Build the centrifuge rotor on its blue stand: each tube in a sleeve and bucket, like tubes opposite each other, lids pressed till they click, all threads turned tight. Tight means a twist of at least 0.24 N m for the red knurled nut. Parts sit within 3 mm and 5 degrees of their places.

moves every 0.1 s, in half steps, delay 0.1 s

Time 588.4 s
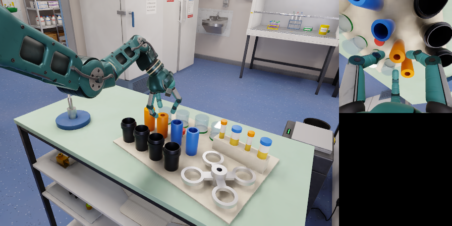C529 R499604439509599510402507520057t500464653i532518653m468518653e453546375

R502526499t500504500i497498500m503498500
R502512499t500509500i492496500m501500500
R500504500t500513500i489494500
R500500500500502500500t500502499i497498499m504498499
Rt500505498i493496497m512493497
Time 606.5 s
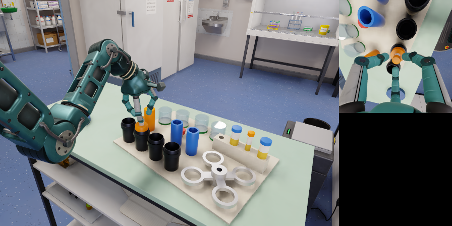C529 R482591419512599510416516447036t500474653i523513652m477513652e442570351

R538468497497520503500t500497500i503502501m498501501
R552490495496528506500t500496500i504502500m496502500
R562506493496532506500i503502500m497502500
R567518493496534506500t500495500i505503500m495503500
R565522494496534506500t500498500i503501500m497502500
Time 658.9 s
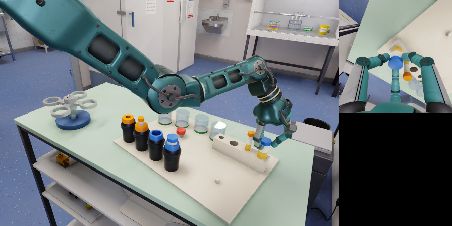C529 R580603396511599509408507538030t500477653i521512653m480512653e499549367

Rt500509495i487493493m513492492
Rt500511495i486492493m514492493
hold
Rt500509496
hold
R497498499
hold
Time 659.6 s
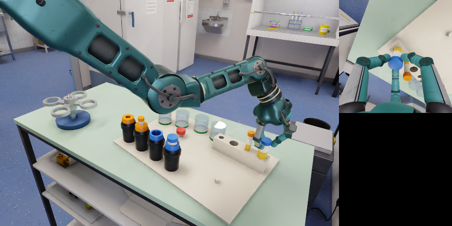C529 R580603396511599509408507538028t500478651i520511652m481511652e499549367

hold
R497484499
R497462499t500510496i486492493m514492493
R499432498
R499410498498500501500
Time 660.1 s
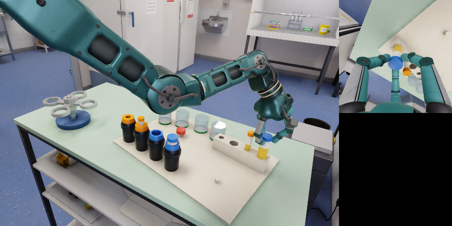C529 R580595396511599509408507538028t500478651i520511652m481511652e499549367

R499398498
R496396502500498500500
R486406502500494500500
R469420504498490501500
R444442507499482503500
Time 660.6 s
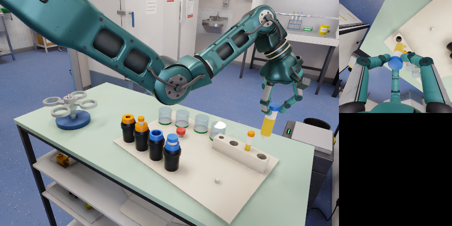C529 R576569396511599509406508534027t500478651i519511651m481511652e502545369

R421460511501472502500
R406482512500468500500
R400498513500466500500
R396510515499464503500
R398516514499464503500
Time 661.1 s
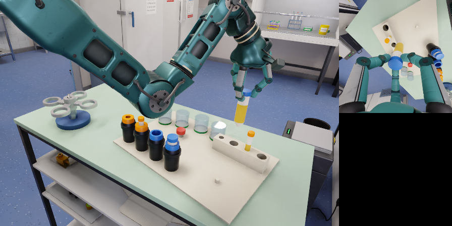C529 R551564400509599512400508505027t500478651i519511651m481511652e490556368

R400520513499464503500
R398520514499464503500
R396518515501464502500
R398518514501464502500
R398520514499464503500
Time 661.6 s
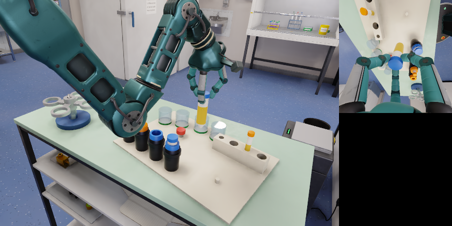C529 R523569403504599514404508472027t500478651i519511651m481511652e474566364

R398520514499464503500
R398518514500466504500
R402516514501466502500t500511495i487491494m513491493
R424514512501472502500i487491494m513491493
R450510506499482503500i487491494m513491493
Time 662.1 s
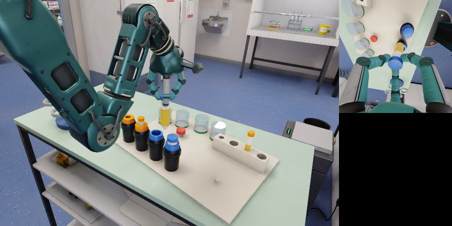C529 R498574407499599514417507444027t500478651i519511651m481511652e460572359

R475506503i487491494m513491493
R494502501501498502500i487491494m513490493
Ri487491494m513490493
Ri487491493m513490492
Ri487491493m513490493
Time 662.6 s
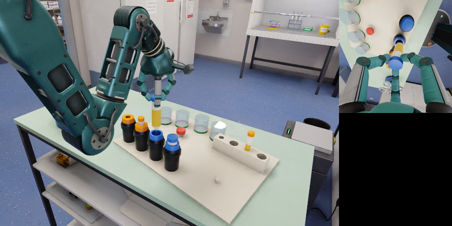C529 R494574407498599514420506441027t500478651i519511652m481511652e459573359

Ri487491493m513490493
R498504501503500501500i488491493m513490493
R500512500505500502500i488491493m513490493
R500518500505500502500i488491494m513490493
R500520500504500500500i488491494m513490493
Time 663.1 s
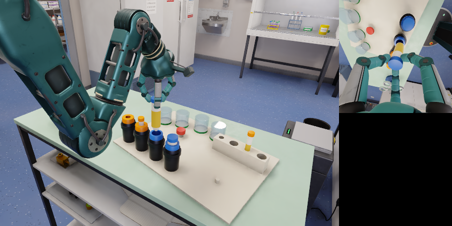C529 R494577407497599517419507441027t500478651i519511651m481511652e457574356

R500524500i488491494m513490493
R498530501i488491494m513490493
R498542501i488491494m513490493
R500558500i488491494m513490493
R500568500i488491494m513490493
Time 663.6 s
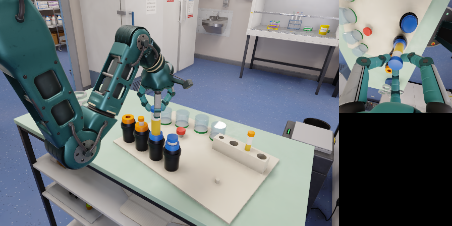C529 R494587407497598518419508441027t500478651i519511651m481511652e451576348

R499568498i488491494m513490493
R499558498i488491494m513490493
R500540500i488491494m513490493
R500522500t500505498i494495497m507495497
R500510500500498500500t500499500i499500500m501500500
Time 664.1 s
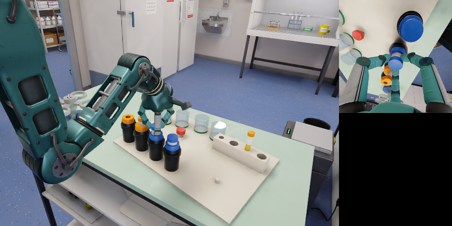C529 R494601407497598518420508441028t500478651i519511651m481511652e446577341

Ri501500500m499500500
R500502500500498500500t500499500i502501500m499501500
Rt500498500m499501500
Rt500498500i503502501m498501500
Rt500493500i508505501m494504500
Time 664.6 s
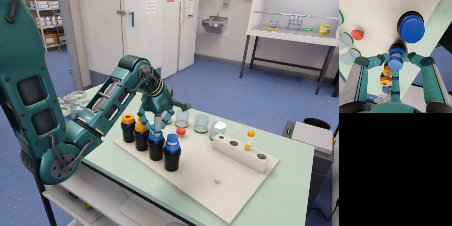C529 R494601407497598518420508440032t500475652i520512651m479512652e446577341

R500500500i510506502
Ri511506502m495503500
Ri510506502
Rt500499501i509505503
Ri508505503
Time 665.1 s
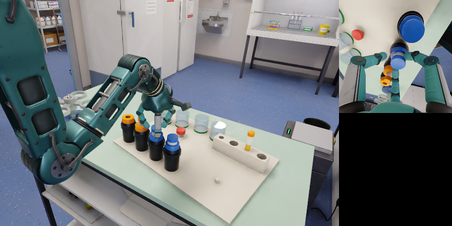C529 R494600407497598518420508440047t500468652i528516651m472516652e446577341

hold
hold
R500490500
R500472500i506504503
R503446501i500500501
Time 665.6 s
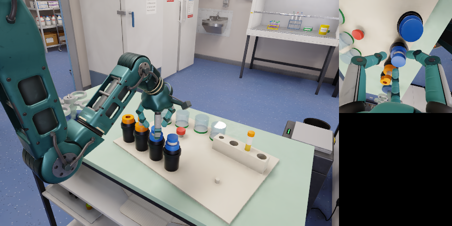C529 R494597407497598518420508440052t500468653i534520654m472516652e447577343

R509430500500502500500t500501500i496498499
R526436499500504500500t500503499i494497497m502499499
R546452498498508501500t500506498i491495496m507496498
R570474497498512501500t500501500i498499500m500500501
R590492499498514501500t500503499i496498499m503498499
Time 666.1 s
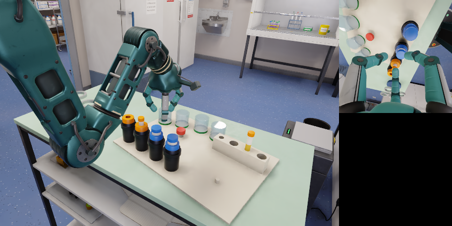C529 R504583407498598517417508445041t500472651i526515651m476514651e458574353

R598504497497516499500t500500501i501500501m500500501
R600510496499516498500t500501501i497498501m502499501
R600514496499516498500
R598516497499516498500t500501500i497498500
R598516497498516496500t500505498i496498498m505497498
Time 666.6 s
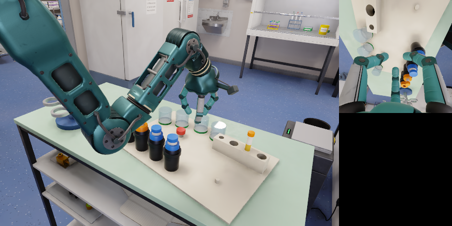C529 R531586406499599516410506458038t500473653i524514653m477513653e472569358

R598516497498516496500t500501500i499499500m501500500
R600514496499518498500
R600514496499518498500
R599514499498516496500
R593514500498516496500
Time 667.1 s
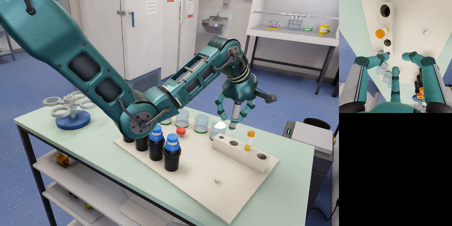C529 R559590405502599514404506472036t500474652i523513652m478513653e487560362

R572512498499512498500
R548508499499508498500
R524504499
hold
hold
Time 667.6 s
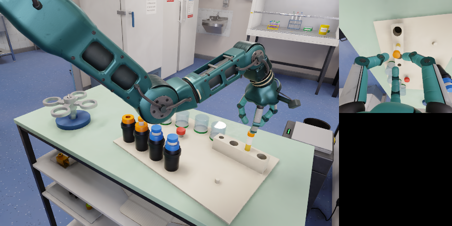C529 R571592404504599513403506478036t500474652i523513652m478513653e495554364

hold
hold
hold
R501502502
hold
R501500502
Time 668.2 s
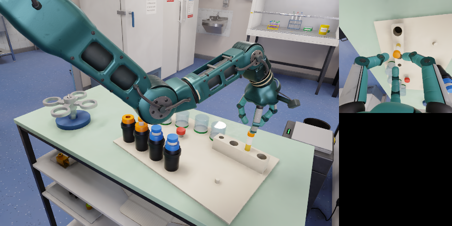C529 R571592405504599513403507478036t500474652i523513652m478513653e494554364

hold
hold
hold
R500510500
R500522500
R499532498
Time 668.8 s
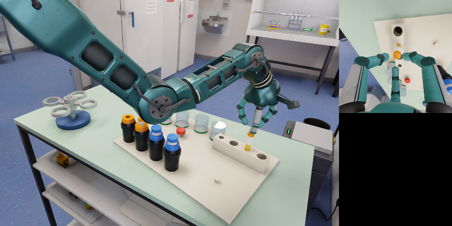C529 R571595405504599513403507478036t500474652i523513652m478513653e494554364

R499538498
R500534500
R500522500500498500500t500503500i498499500m503498500
Rt500508500i493496500m508496500
R500502500500502500500t500512500i490494500m511494500
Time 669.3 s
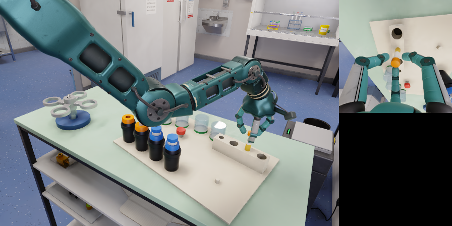C529 R571602405504599513403507477029t500478653i521512653m481511653e493556363

Rt500508500i490494500m505497500
Rt500505500i495497500m505497500
Rt500503498i496498497m506497497
Rt500507496i491495494m511494494
Rt500511494i486492491m515491491
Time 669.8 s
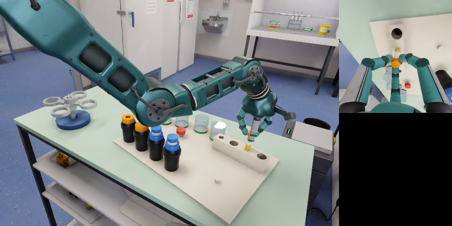C529 R571602405504599513403507478017t500484653i516509653m486508653e493555363

Ri486492492
hold
hold
hold
R499498498
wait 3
R497482499
R497458499
